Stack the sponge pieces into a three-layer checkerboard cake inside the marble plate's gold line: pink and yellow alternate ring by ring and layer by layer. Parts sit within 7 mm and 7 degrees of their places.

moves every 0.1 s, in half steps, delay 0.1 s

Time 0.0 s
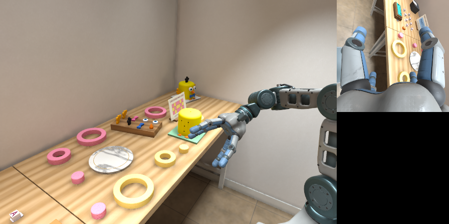C525 R535603400425554463458504591160t500407658i593500658m500593658r407500658e617550378

hold
R500494500
R500482500e500482500
R500464500e500464500
R500452500e500454500
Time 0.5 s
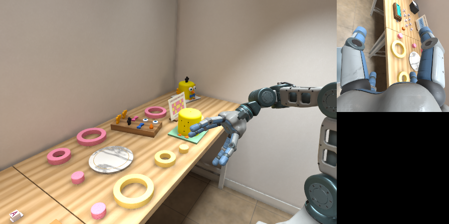C525 R535599400425554463458504591160t500407658i593500658m500593658r407500658e617546378

R500446500e500456500
R500450500e500456500
R500456500e500456500
R500466500e501456502
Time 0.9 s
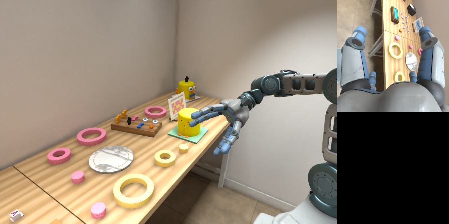C525 R535588400425554463458504591160t500407658i593500658m500593658r407500658e617537378

R500482500e501468502
hold
hold
hold
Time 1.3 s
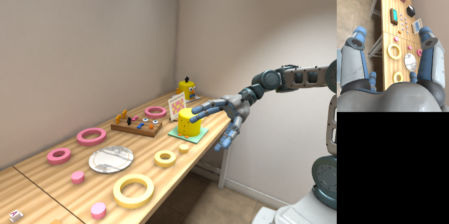C525 R535586400425554463458504591160t500407658i593500658m500593658r407500658e617533379

hold
hold
B500500496
B500500487
B500500474
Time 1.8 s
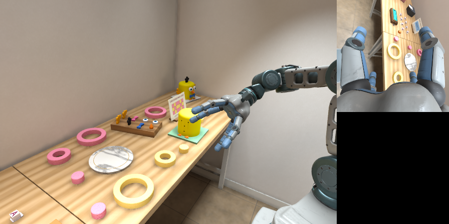C525 R536586401424554464459504591160t500407658i593500658m500593658r407500658e618533378

B500500462
B500500452
B500500443
R501498502 B500500436
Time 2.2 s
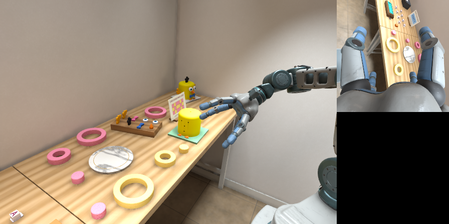C525 R546586409420554475473504596160t500407658i593500658m500593658r407500658e624533375

B500500430
B500500426
B500500424
B500500424
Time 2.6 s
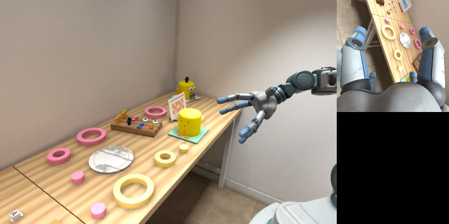C525 R564586420416554493495504600160t500407658i593500658m500593658r407500658e633533370

B500500426
B500500430
B500500435
B500500443
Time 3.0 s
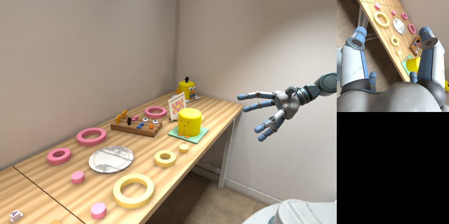C525 R582586426416554510514504599160t500407658i593500658m500593658r407500658e639533364

B500500452
B500500462
B500500473
R498500499 B500500485
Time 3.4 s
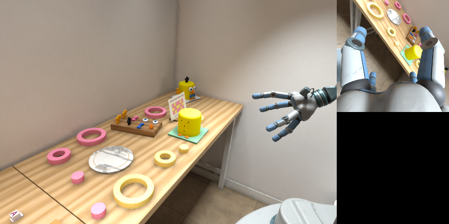C525 R596586427419554522528504596160t500407658i593500658m500593658r407500658e643533357

B502500495
B511500498
B524500497
B537500493
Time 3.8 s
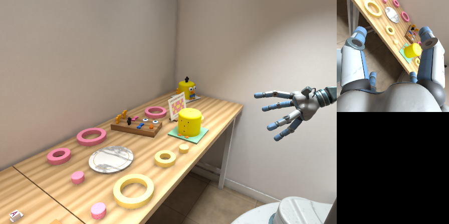C525 R595586431419554523530504595160t500407658i593500658m500593658r407500658e642533361

R497502505 B547500491
B555499489
B559499488
B559499489
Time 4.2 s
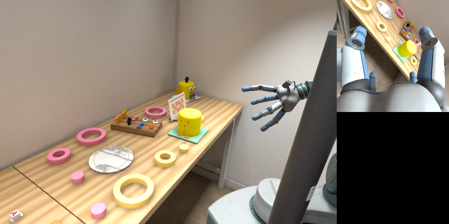C525 R589586454420554526533504594160t500407658i593500658m500593658r407500658e633533381

B556500491
B550500492
B540500492
B528500493
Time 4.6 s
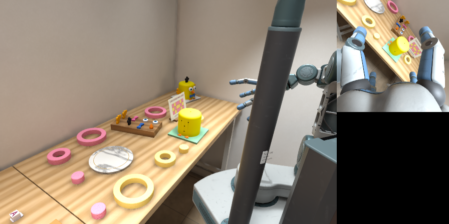C525 R583586475421554527535504594160t500407658i593500658m500593658r407500658e626533401

B514500497
B505500503
B503500513
B507500527
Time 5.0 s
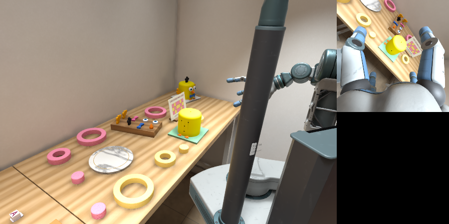C525 R582586478421554528535504593160t500407658i593500658m500593658r407500658e625533404

B511500540
B515501550
R498500501 B518501559
B520501565
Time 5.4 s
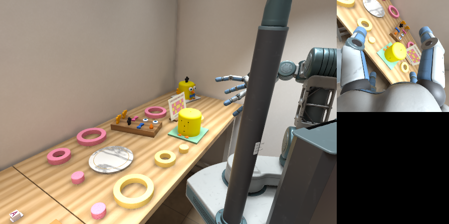C525 R565586483417554515521504598160t500407658i593500658m500593658r407500658e618533417

B521501570
R498500499 B522501573
B523502575
B523502574
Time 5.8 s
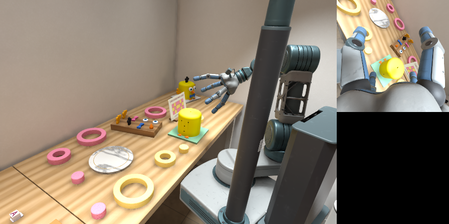C525 R539586486416554496498504600160t500407658i593500658m500593658r407500658e606533433

R500500500 B522501570
B520501563
B517501557
B514501548
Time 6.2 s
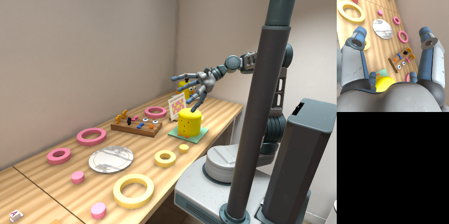C525 R517586484418554481480504598160t500407658i593500658m500593658r407500658e595533442

B511501537
B508500524
R502500501 B504500512
hold
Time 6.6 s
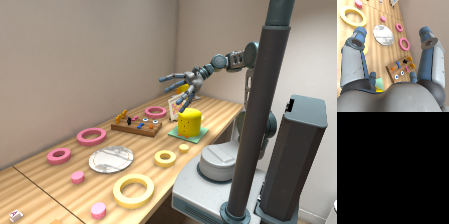C525 R506586481420554473470504595160t500407658i593500658m500593658r407500658e585533449

hold
hold
hold
R494492493503502497500t500507500i493500500m500493500r507500500
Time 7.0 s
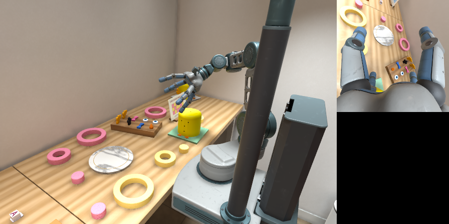C525 R506586481420554473470504595160t500407658i593500658m500593658r407500658e585533449

R487486485508504491500t500512500i488500500m500488500r512500500
R468490468514506484500t500511500i489500500
R448500455517508479500t500511499i489500499m500489499r511500499
R433512440510508483500t500511500i489500500m500489500r511500500
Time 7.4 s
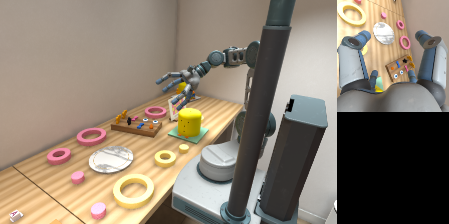C525 R500585475426564481474499597142t500420658i581500658m500581658r419500658e585531438

R428522429499504488500t500511500i489500500m500489500r511500500
R428530423487500489500t500512500i489500500m500488500r512500500
R427534419483498490500t500511500i489500500m500489500r511500500
R421536421488502487500t500511500i489500500m500489500r511500500
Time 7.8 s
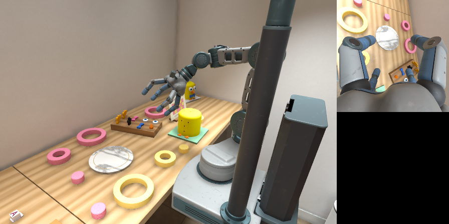C525 R487590462430569479476505597117t500433658i569500658m500569658r431500658e585531437

R418536424495504483500t500512500i489500500m500489500r511500500
R419534421498506480500t500512500i489500500m500489500r511500500e451500541
R424536418500506479500t500505500i489500500m500489500r511500500e437500535
R436536408502506479500t500504500i495500500m500495500r505500500
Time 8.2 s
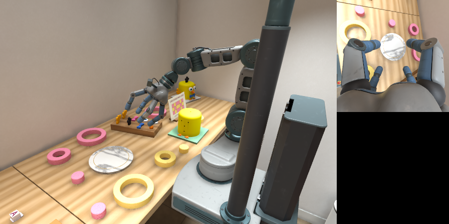C525 R469598443441577478480512597088t500448658i555500658m500555658r445500658e575531447

R447540403504506476500i495500500m500496500r504500500
R465542398504508476500t500506499i495500499m500495499r505500499e419500523
R484544394502508477500t500501500i499500500m500499500r501500500e417500522
R499548396502508477500i499500500m500499500r501500500e415500514
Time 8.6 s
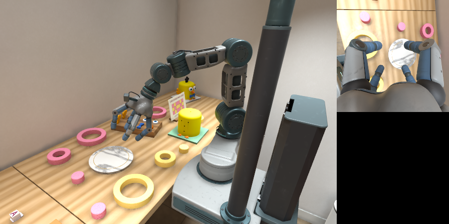C525 R461607422454587482488514598079t500452657i550500657m500550657r450500657e558531452

R508552398502508477500e411502501
R494554400496508485500e409502488
R477556405490506493500e410504476
R460558412489506497500
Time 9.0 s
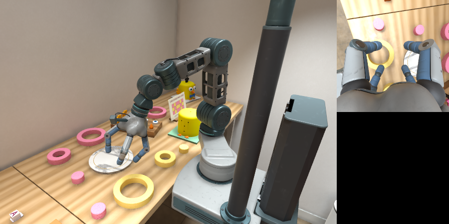C525 R460619401464592482495517598081t500450658i550500658m500550658r450500658e539532449

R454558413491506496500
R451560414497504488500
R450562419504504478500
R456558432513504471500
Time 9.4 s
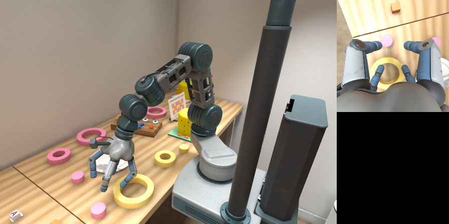C525 R451632383472594482501519598081t500450658i550500658m500550658r450500658e518537436

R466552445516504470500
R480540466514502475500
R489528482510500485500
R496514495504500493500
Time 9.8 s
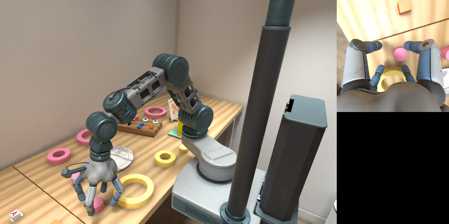C525 R446640375489599492505509599081t500450658i550500658m500550658r450500658e503543425

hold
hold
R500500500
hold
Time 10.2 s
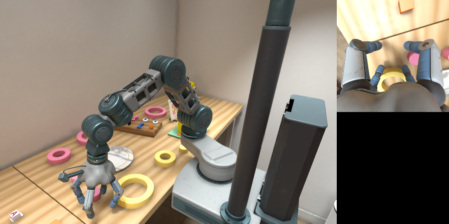C525 R446641375491599493506508600081t500450658i550500658m500550658r450500658e500544423

hold
hold
R501492502500502500500
R497484505500506500500
R493478512500512500500
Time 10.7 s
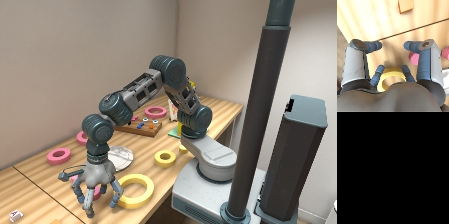C525 R446640375490599493507508599081t500450658i550500658m500550658r450500658e500544423

R489476520500518500500
R484480530498524499500
R479488537498528499500
R477496542499530498500
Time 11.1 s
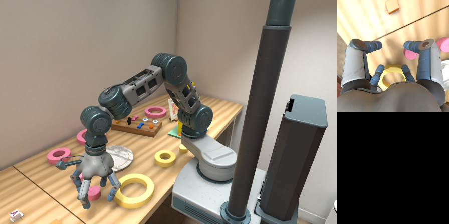C525 R442636381490599493523509597081t500450658i550500658m500550658r450500658e501543426

R478504540499530498500
R481514535499526498500
R485522527498520499500
R490522515500514500500
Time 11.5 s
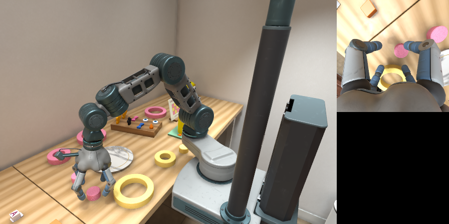C525 R439638388490599494540509591081t500450658i550500658m500550658r450500658e500543428

R496518507500510500500
R499510502
R501504502
hold
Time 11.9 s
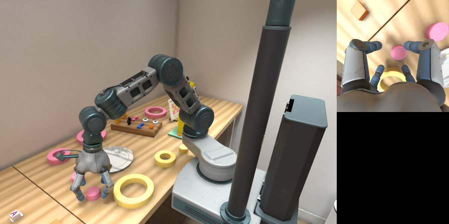C525 R438641389490599495545509589081t500450658i550500658m500550658r450500658e498544428

hold
hold
R500494500
R499486502
R496474507500502500500
